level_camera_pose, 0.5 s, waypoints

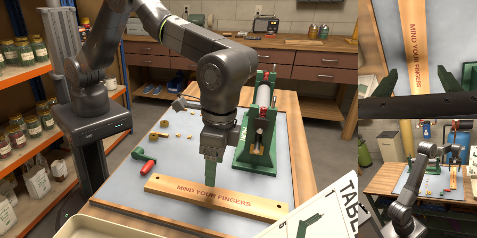R 76 359 436, 0 100 0, 33 0 94, 76. Base. Camera 468, -1 47 88, 100 1 0
R519590359500600500533500594076 B500500500

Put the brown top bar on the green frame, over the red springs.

R519609359
